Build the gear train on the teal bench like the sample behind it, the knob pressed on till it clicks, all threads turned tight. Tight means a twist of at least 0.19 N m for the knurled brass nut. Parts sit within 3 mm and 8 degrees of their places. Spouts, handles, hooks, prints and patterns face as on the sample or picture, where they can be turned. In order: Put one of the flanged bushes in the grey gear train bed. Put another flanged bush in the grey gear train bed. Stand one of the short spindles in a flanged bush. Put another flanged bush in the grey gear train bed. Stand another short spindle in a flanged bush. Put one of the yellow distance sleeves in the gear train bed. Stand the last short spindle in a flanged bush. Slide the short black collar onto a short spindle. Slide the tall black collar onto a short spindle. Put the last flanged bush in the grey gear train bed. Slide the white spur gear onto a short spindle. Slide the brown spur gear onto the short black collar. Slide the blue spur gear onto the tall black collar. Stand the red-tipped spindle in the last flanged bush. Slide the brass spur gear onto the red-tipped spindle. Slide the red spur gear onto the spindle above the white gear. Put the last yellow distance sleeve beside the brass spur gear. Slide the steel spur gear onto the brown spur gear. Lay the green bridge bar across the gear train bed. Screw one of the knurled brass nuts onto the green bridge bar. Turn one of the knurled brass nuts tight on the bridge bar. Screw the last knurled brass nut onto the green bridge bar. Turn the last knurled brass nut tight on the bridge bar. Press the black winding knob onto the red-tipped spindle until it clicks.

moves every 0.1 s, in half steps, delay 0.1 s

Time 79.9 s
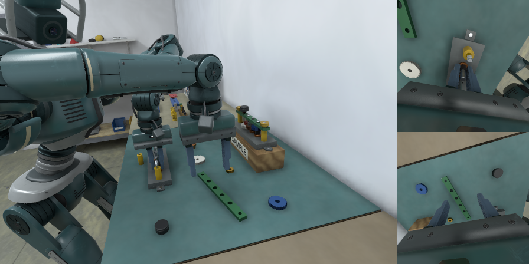C522 R500566354500600499402500480066e436504314 L460587399500600500402500478017e472501466

R454494449500520500500 L500482500
R441492436500526500500 L500462500
R435492431500528500500e427494441 L500448500
R433494430500526500500 L504444501500504500513
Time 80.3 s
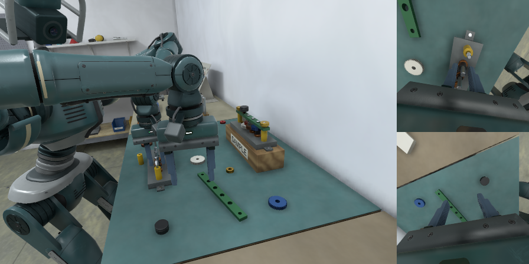C522 R488565342501600499400501497066e424503303 L460581399500600500403500478026e471498468

R436496433500526500500 L523452503500510500500
R443500441502524501500 L546466507500516500500
R457508455500520503500 L574484511500520500500e504508521
R473512470499512502500 L590500513500524500500e509520518
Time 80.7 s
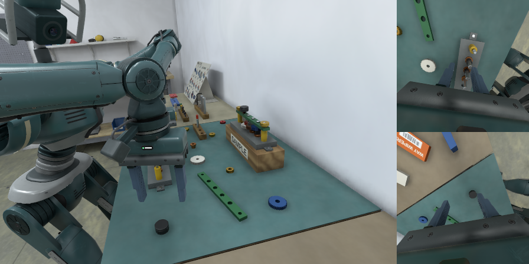C522 R476565330501600500401501514066e410506294 L470573400500600499401500488039e471497472

R489510486499506502500 L598508515500526500500e511528514
L595512516500526500500e512530507
L578526512500524500500
R500500500 L555542509500522500500
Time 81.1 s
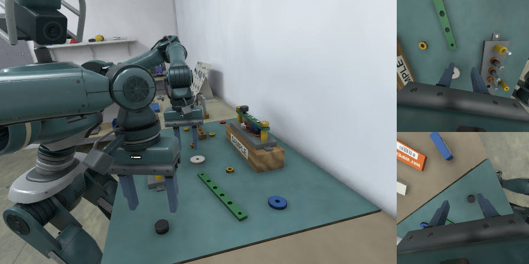C522 R474566328500600500401500517066e408507293 L489576403500600499400500507039e473504474

L530546504501516498500
L512538502500512497500
L500522500
L500508500500502500500
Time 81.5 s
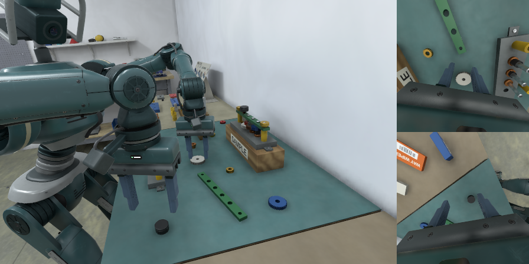C522 R474566328500600500401500517066e408507293 L493584404500600500401501516039e475509474

hold
hold
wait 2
B499500504
B498500516
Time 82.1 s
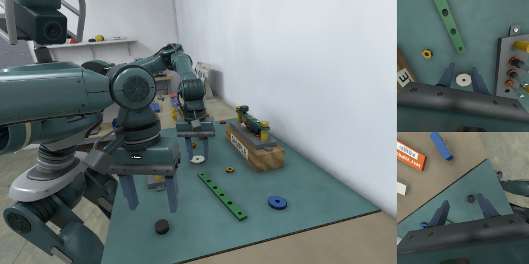C522 R474566328500600500401500517066e408507293 L493584404500600500401500516039e474509474

B497499532
B497499547
B496499559
B495498566
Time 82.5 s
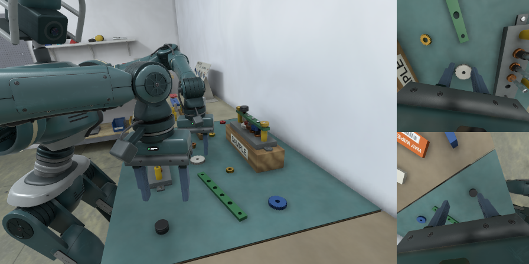C522 R482566338500600500400500506066e423507298 L493584416500600500400500505039e465509486

B495498569
B495498567
B496499560
B496499548
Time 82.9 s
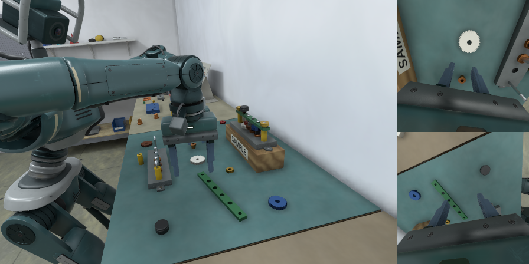C522 R494566361500600500401500486066e444507309 L489584439500600500401500485039e449509501

B497499534
B499500517
hold
hold
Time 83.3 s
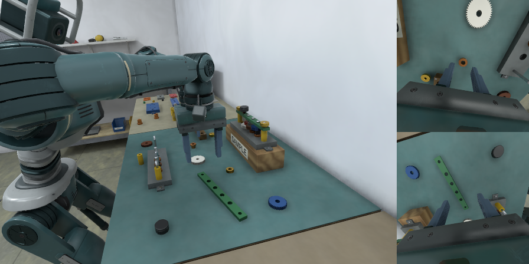C522 R498566371500600500403500478066e450507313 L486584448500600500403500477039e443509506

hold
hold
hold
L501518498
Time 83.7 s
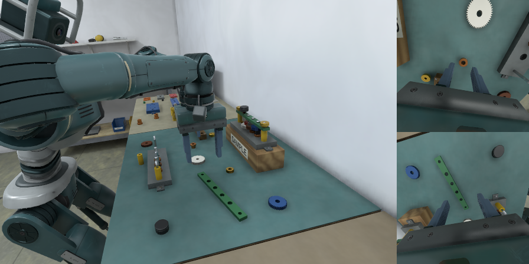C522 R498566371500600500402500478066e450507313 L487584448500600500403500477039e443509505

L501534496
L501536496
L501528498
L500518500
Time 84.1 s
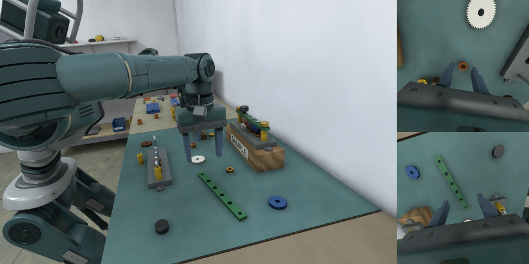C522 R498566371500600500402500478066e450507313 L487590447500600500403500477039e444513504

L500510500
hold
hold
L500500500500502500461
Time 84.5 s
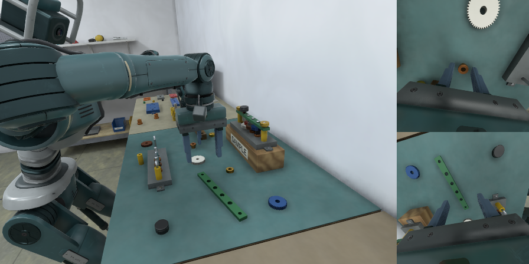C522 R498566371500600500402500478066e450507313 L487592447500600500403500477039e445513504

hold
L500500500500500500500
hold
hold
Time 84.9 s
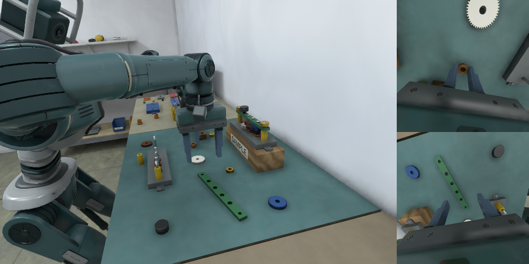C522 R498566371500600500402500478066e450507313 L487592447500600500403500478023e445513504

hold
L498496499
L489480494
L479462485
L453452469
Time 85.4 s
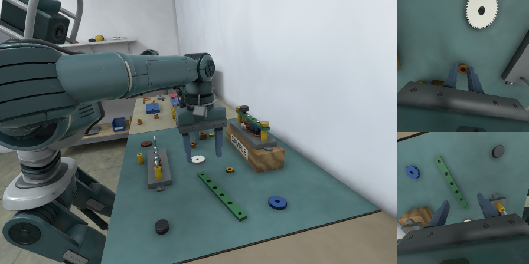C522 R498566371500600500402500478066e450507313 L485589446500600500403500478023e444511505

L427454454
L415458443
L413464442e495460478
L416470445e496462473
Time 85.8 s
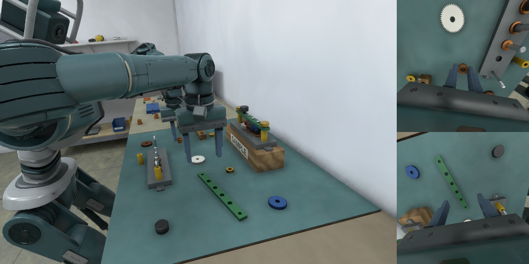C522 R498566371500600500402500478066e450507313 L470580436501600500403501478023e442502502

L422478450
L441494462
L465506477
L485508490
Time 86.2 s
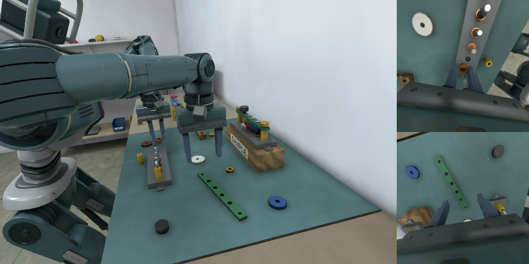C522 R498566371500600500402500478066e450507313 L455577427501600500403500478023e442499497

hold
L500500500
hold
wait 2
L500522500
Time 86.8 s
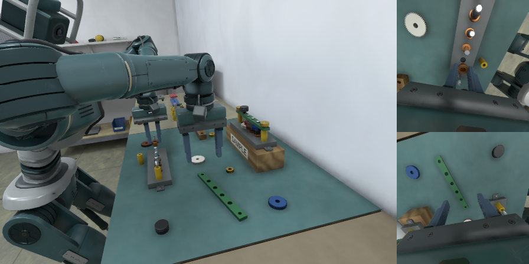C522 R498566371500600500402500478066e450507313 L454577426500600500403500478023e443499497

L500542500
L500546500
L500536500
L500524500
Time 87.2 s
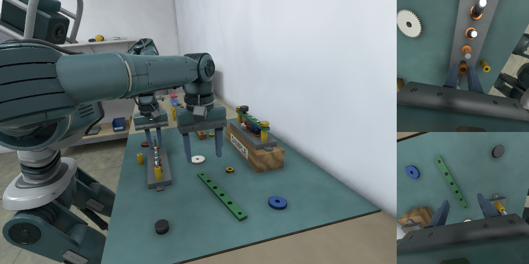C522 R498566371500600500402500478066e450507313 L454585426500600500403500478023e444503495

L500516500
L500512500
L500512500
hold
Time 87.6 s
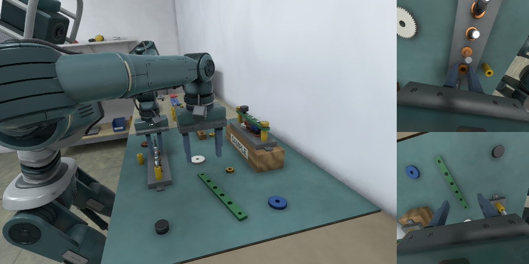C522 R498566371500600500402500478066e450507313 L454588426500600500403500478023e445504495

hold
hold
L500514500
L500520500
L500522500
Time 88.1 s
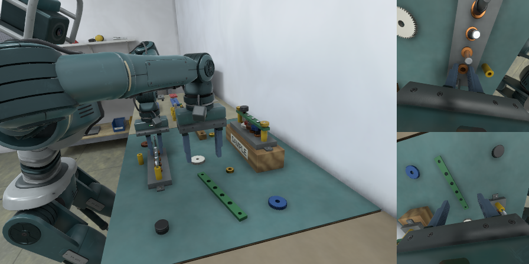C522 R498566371500600500402500478066e450507313 L454589426500600500403500478023e445505495

L500526500
L500528500
L502528501
L502526501
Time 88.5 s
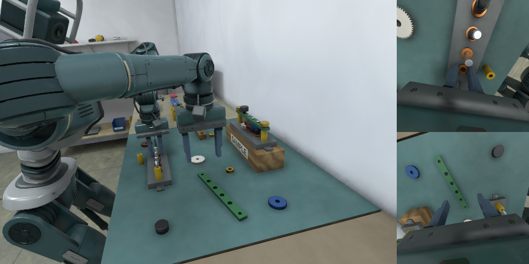C522 R498566371500600500402500478066e450507313 L454590426500600500403500478023e445506494

L502530501
L500532500
L500534500
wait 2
L500524500
L500512500
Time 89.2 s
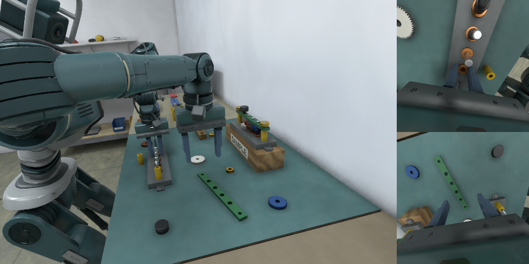C522 R498566371500600500402500478066e450507313 L454590426501600500403501477023e445506494

L500506500
L500500500
hold
L500498500
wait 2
